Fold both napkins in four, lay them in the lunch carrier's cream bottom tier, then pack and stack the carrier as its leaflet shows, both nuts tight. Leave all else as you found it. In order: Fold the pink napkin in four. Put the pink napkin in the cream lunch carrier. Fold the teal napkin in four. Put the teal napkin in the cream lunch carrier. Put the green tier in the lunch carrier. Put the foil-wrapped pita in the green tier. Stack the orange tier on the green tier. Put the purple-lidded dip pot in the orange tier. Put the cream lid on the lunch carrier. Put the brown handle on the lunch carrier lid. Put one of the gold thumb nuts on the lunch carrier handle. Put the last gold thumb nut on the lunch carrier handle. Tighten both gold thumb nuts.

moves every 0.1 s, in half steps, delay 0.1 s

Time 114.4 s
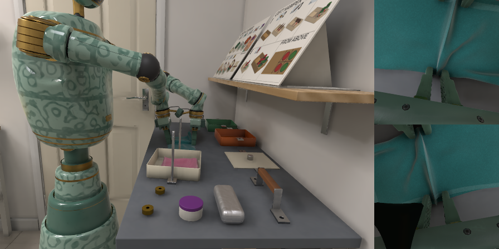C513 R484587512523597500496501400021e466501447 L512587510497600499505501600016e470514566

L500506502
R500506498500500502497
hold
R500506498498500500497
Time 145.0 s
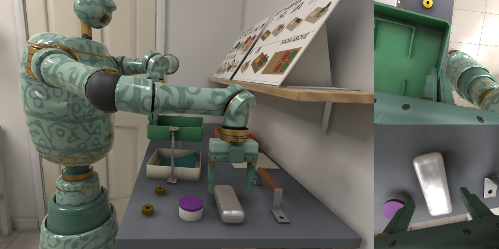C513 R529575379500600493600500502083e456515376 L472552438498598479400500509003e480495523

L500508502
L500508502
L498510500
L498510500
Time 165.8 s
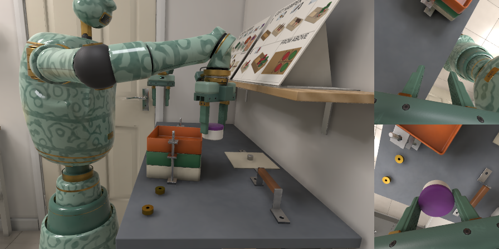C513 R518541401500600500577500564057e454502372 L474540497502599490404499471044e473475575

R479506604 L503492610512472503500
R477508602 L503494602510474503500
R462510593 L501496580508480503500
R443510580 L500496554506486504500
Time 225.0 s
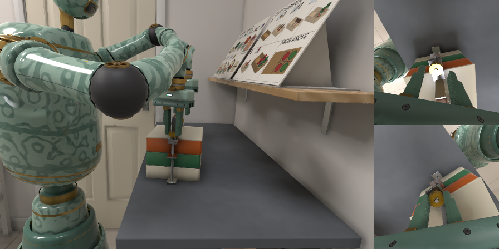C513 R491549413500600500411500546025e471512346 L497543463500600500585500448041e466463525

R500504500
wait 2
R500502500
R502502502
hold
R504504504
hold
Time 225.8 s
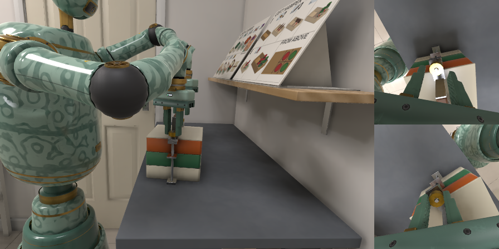C513 R491549413500600499411500546025e471512346 L496542463500600500585500448041e466463525

R506502506
R506502504
R502504502
R498502500
R496502498
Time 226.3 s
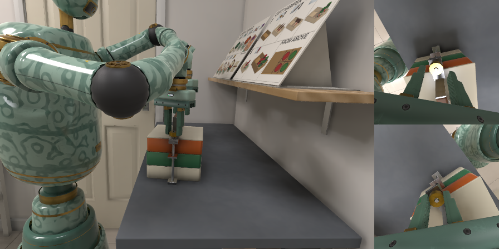C513 R492549413500600499411500546025e471512346 L496543463500600500585500448041e466463525

hold
R496504498
hold
hold
R498502498
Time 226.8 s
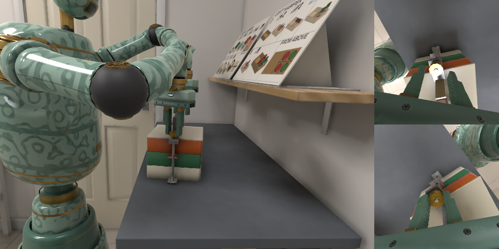C513 R492549413500600500411500546025e471512346 L497543463500600500585500448041e466463525

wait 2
R500504498
R502504496
R504504496
R506502494
R506504492
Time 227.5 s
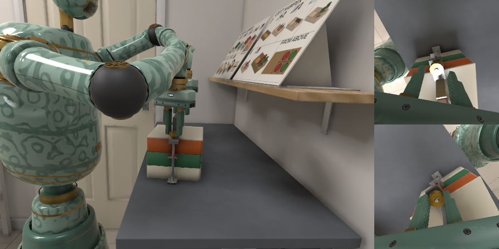C513 R492549413500600500411500546025e471512346 L496542463500600500585500448041e466463525

R508504492
R508502492
hold
hold
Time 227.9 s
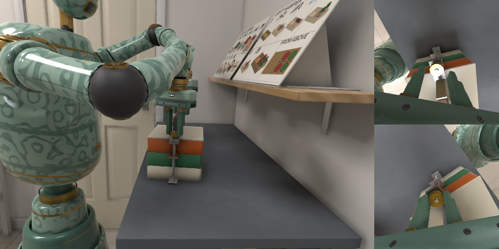C513 R492549412500600500411500546025e471512346 L496542463500600500585500448041e466463525

hold
L500512498
L498522496
L498528496
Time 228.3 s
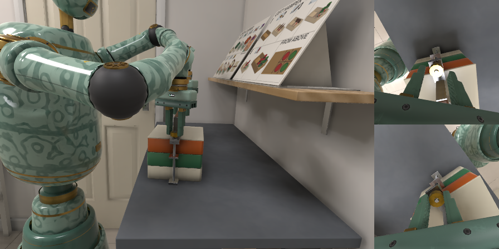C513 R492549412500600500411500546025e471512346 L496544463500600500585500448041e466464525

L500526496
L502522498
L502516500
L500508500
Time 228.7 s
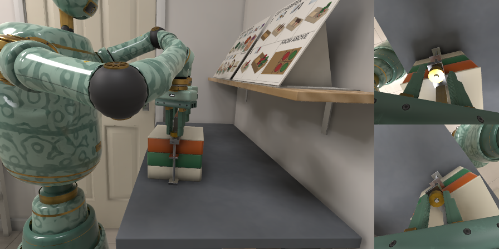C513 R492549412500600500411500546025e471512346 L496549463500600500585500448041e468467524

hold
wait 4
L502502498
hold
hold
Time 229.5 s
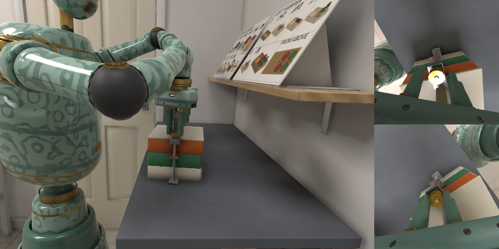C513 R492549412500600500411500546025e471512346 L496550463500600500585500448041e468467524

hold
R502502496
R502500498
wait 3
L500500500500500500460
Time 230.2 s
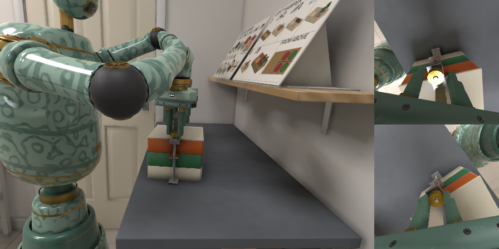C513 R492549412500600500411500546025e471512346 L496550463500600500585500448041e468467524

hold
hold
hold
R500500498498516498500 L502498500500514500500
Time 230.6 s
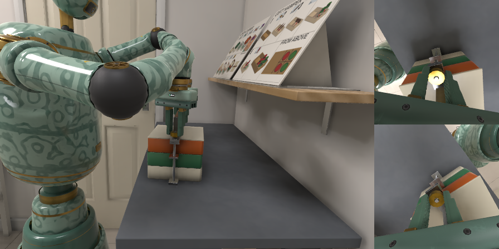C513 R492549412500600500411500546025e471512346 L496550463500600500585500448027e468467524

R500500498498542498500 L502498500500540500500
R500500498500570500500 L502500500500570500500
R500500498500596500500 L500500500500596498500
R500500498498610500500 L500500500500608498500
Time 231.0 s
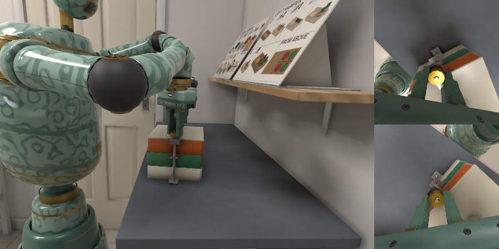C513 R492549412500600500434500575025e471509345 L496550463500600500561500421027e469470526

R500500498498614500500 L500500502500612500500
R500500498500614500500 L500500502500614500500
R500500498500612500500e498472498 L500500502500612500500
R500500496498614500500 L500500504500612498500
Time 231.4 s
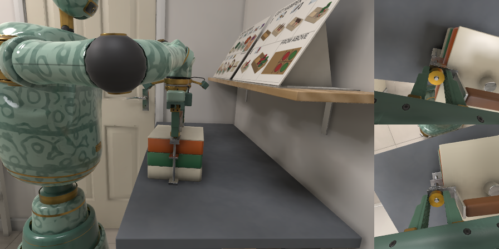C513 R493549412500600500509500600025e470501344 L497550462500600500484500401027e472479529

R500500496498616500500 L500500504500614498500
R500502496500614500500 L500500506500612500500
R500502496500614500500 L502500506502614500500
R500502496500614502500 L504500504502614498500
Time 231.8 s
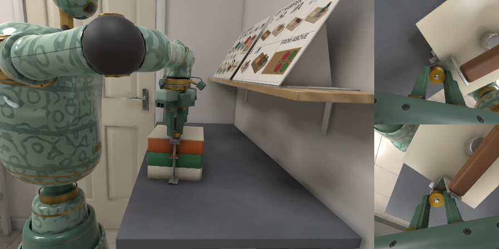C513 R493549412500600501579500561025e470495343 L496550462500600499417499444025e473488532

R500502498498616502500 L504500504500614498500
R500502498498616502500 L502500504500614498500
R498502498498614502500 L502500504500614498500
R498502496498614500500 L502500504500614498500e502546498
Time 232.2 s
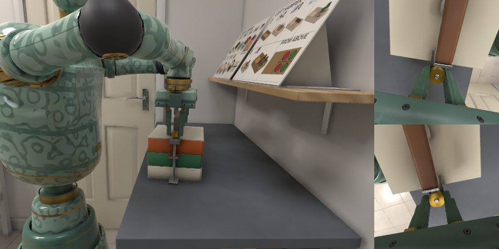C513 R493549412500600501598500482025e469488344 L496550462499600499403499524025e474496532

R498502496500614500500 L502500504500612498500
R498502496500614502500 L502500504500612498500
R498502498500614502500 L502502504500614498500
R498502498498614502500 L500502504500614498500
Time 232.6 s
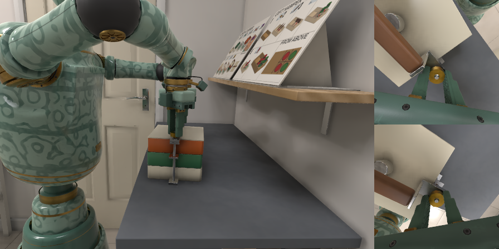C513 R493549412501600501554501416025e468481345 L496550462499600500452500588025e474504532

R498502498498614502500 L500502504500612498500e498546494
R498502498500616502500 L500502504500614498500
R498502498500614502500 L500502504500612498500
R498502498498612502500 L500502506500612498500
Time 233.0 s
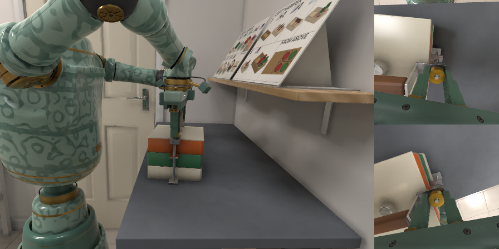C513 R493549412501600501475501403025e466473347 L496550462499600500532500595025e474513530

R498502498498614502500 L502502506500614500500e496520496
R498502498498590500500 L502502506500590500500e498504502
R498502498498546500500 L502502506500544500500
L502502506502512500500
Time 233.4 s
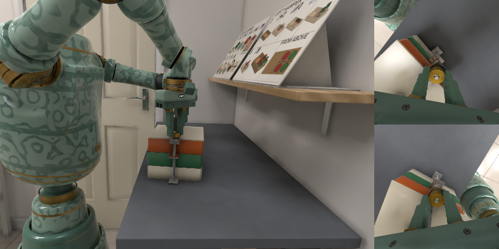C513 R493549412501600501419501442025e465466351 L496550462500600499585501552025e474517528

hold
hold
R500498502500500500500 L500500502500500500500
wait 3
L500500502500500500500
hold
hold
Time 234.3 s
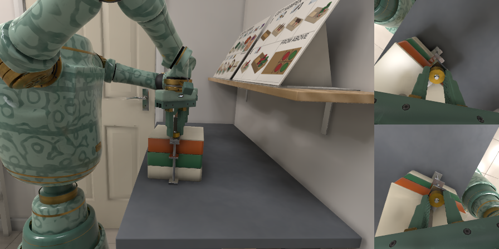C513 R493549412501600501418501443025e465465352 L496550462500600499587501549025e474517528

hold
R500500500500500500517 L500500500500498500517
hold
hold
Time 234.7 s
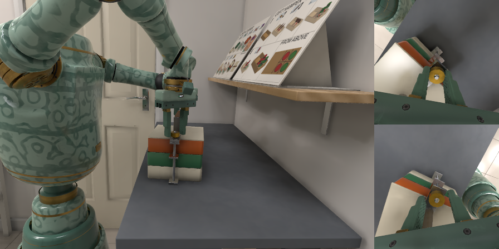C513 R493549412501600501418501443042e465465352 L496550462500600499587501550039e474517528

hold
R498492500 L498492500500498500500
R496470500498494500500 L498470504502490500500
R496450498498484500500 L500448506502482500500
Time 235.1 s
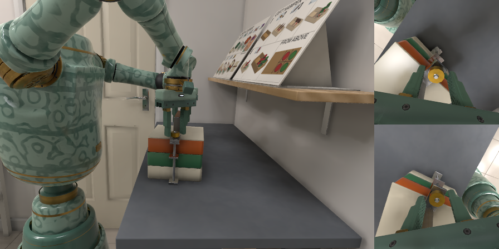C513 R493548412501600501418501443042e465465352 L496549462499600500586501551042e474517528

R498444498500464500500 L500442502500464500500
R498452498500442500500 L498450500500442500500
R500468498500414502500 L500466500500412500500
R500480500500392502500 L500480500500392500500
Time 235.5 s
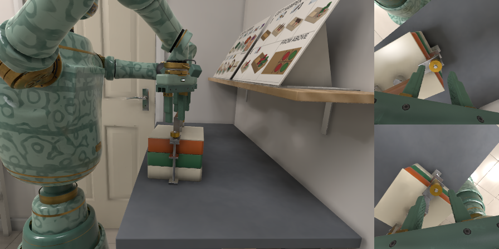C513 R493537412501600500440501420042e462463349 L496539463500600500565500576042e475504530

R500492500500384500500 L500490500500384500500e496454508
R498498500500384500500 L498494500500384500500
R498500500500386500500 L498498500498386500500
R500498502500386500500 L500498500498386500500
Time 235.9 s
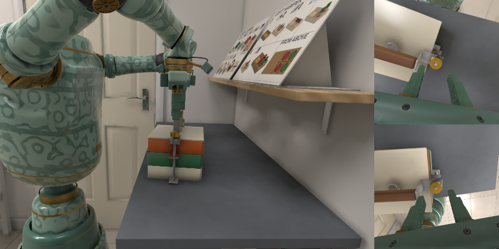C513 R493536412500600501519501402042e464470346 L497537463500600500488500599042e474493531

R500500500500384500500 L498498500500384500500
R500500500500384500500 L498498500500384500500
R498500500500386498500 L498498498500386502500
R498500500500386498500 L500498500500386502500
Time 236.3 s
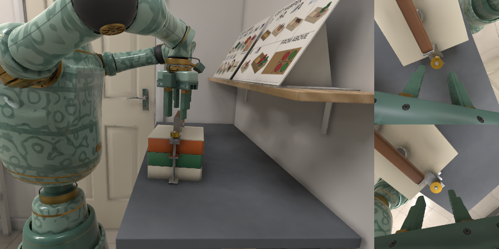C513 R493536412499600501586501449042e466478344 L497537463500600500417500556042e472483532

R498500500498386500500 L500498500500386500500
R500500500498384500500 L498500500500384500500
R500500500500386500500 L498498500500388500500
R498500500500386500500 L498498500500386502500
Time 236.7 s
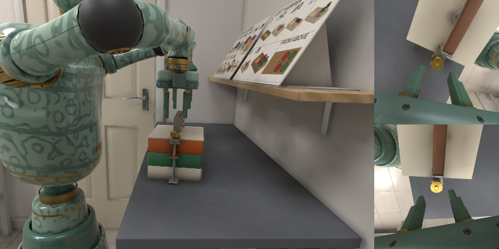C513 R493536412499600500596501530042e469486344 L497537463500600500403500477042e469474530

R498498500500386500500 L498498498498386502500
R498500500500384500500 L500498500500384500500
R500500500500386500500e508546504 L498498500500386500500
R500500500500386498500 L498498500500386500500
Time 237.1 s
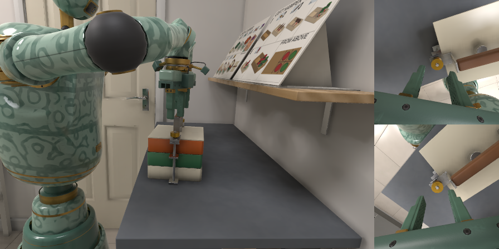C513 R493536412499600500542501591042e470494344 L497537463500600500452500412042e466465527

R500500500500384500500 L498498500500384500500e489474486
R498502500498386500500e506526506 L500500500500386502500e498494496
R500506500500386500500e502514502 L500506500498384502500e504508502
R500514502500388500500e500512498 L498514500500388500500e506510502
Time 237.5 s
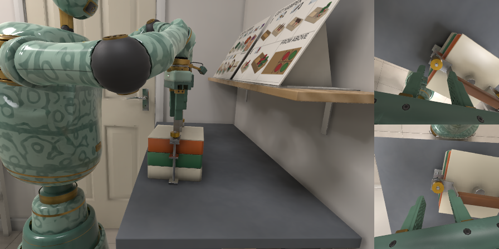C513 R493536412500600499460500592042e472502346 L497537463500600500534500406042e464459524

R500526500500406500500e498526498 L498528500500408500500
R498540500500430500500e498546502 L498542500500432500500
R498554500500460500500 L500554500500458500500
R500556500500480498500 L500554500500478500500
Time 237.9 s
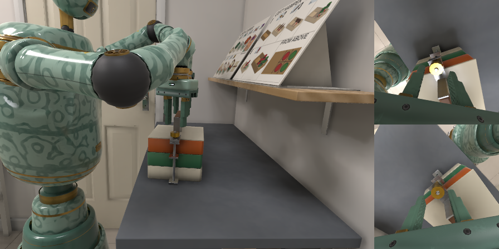C513 R493543412500600499414500551042e472507346 L497544463500600500582500443042e465460522

R498536500500492498500 L500534500500492500500
L498512500
R498498500500500500500
hold
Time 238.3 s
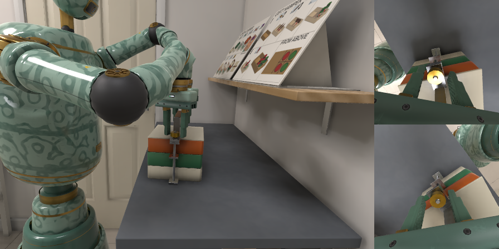C513 R493549412501600500411501546042e471515346 L497551463500600500585500448042e467463521

hold
hold
hold
L496498502
hold
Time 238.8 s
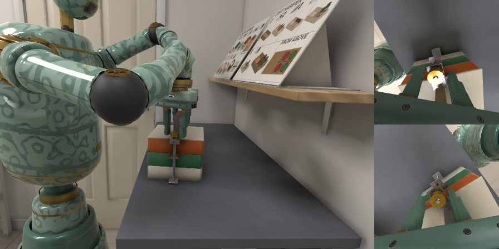C513 R493549412500600499411500546042e471515346 L497551463500600500585500448042e467463521

hold
hold
R500500500500500500460 L500500500500500500460
R500500500500500500460 L500500500500500500460
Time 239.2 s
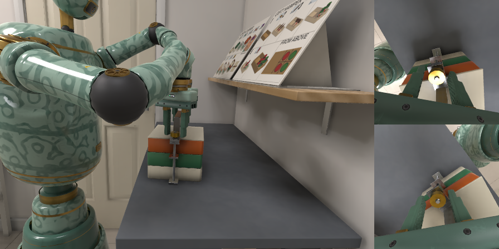C513 R493549412500600499411500546042e471515346 L496550463500600500585500448040e466463521

R500500500500500500471 L498500500500500500473
hold
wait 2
R500500500500506500500 L500500500500506500500
R500500500500530500500 L500500500500530500500
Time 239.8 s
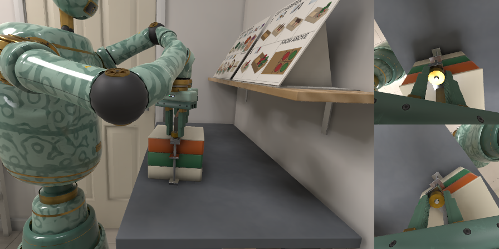C513 R493549412500600500411500546027e471515346 L496550463500600500585500448027e467463521

R500500500500558500500 L500500500500558500500
R500500500500586500500 L498500500500586498500
R500500500500604500500e498470490 L498500502500602498500
R500500498500614500500 L498500502500612500500
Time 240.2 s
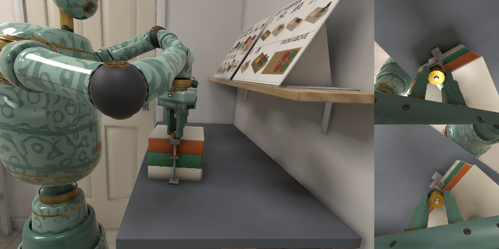C513 R493549412500600500435500576027e471511345 L497550463500600501560500420027e468467524

R500500498498614500500 L498500502500614500500
R500500498498614500500 L498500502500614500500
R500500496498616500500 L500500504500614500500
R500500496498616500500 L500500504500614500500
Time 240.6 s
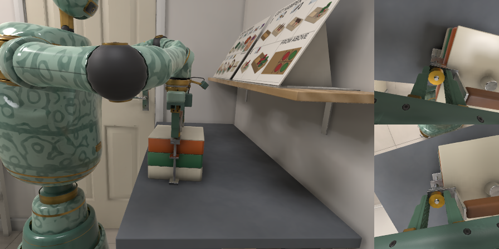C513 R493549412499600500511500599027e470504344 L496550462501600500482500402027e471476528

R500500496498614500500e496470494 L500500506500614500500
R500500494498614500500 L500500506502612500500
R498500494498616500500 L500500506502614498500
R498500494498614500500 L502500506502614498500
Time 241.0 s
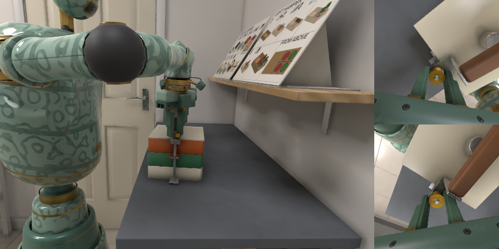C513 R493549413500600501580500559027e470497343 L496550462500600499415499447027e472485531

R498500494498616502500 L502500502502614498500
R496500494498616502500 L502500502502614500500
R496500496498614502500 L500500502500612500500
R496500496498614502500 L500502502500612498500
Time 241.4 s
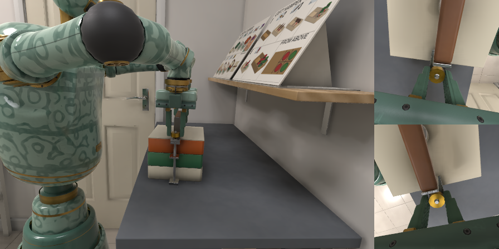C513 R493549413500600501598500481027e469490344 L496550463500600500403500526025e474493532

R496500496500614502500 L500502502500612498500
R494500496500612500500 L500502504500614498500
R494500496498612500500 L498502504500614498500
R494500496498614502500 L498502504500614500500e500546496
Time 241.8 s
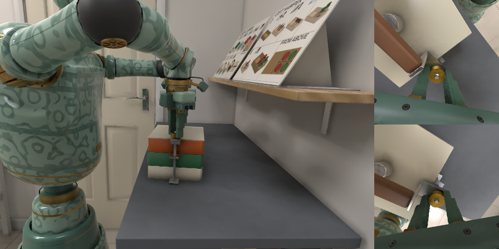C513 R493549412501600502553501415027e468482344 L497550462500600500453500588025e474501532

R496500498498616502500 L498502504500614500500
R498500498498616502500 L498502506500614500500
R498500496498614500500 L498502506500612500500
R496500496498614500500 L498502506500612500500e496544490
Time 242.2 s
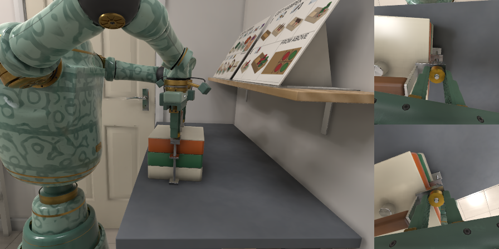C513 R493549412501600501473501404025e467475347 L496550462500600500534501594025e474510531

R496500496498602500500 L500502508502602498500
R496500496498564500500 L500502508502564498500
hold
hold
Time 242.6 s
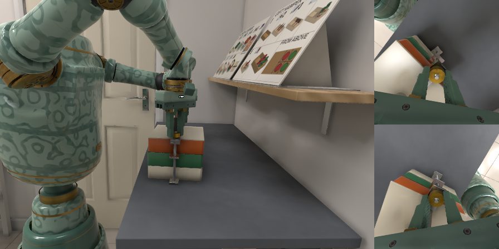C513 R493549413501600501419501442025e466468350 L496550462500600499585501552025e474517529

R498498502500500500500 L498498502500500500500
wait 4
L498498502500500500500
hold
hold
hold
R498498500500500500517 L498498500500500500517
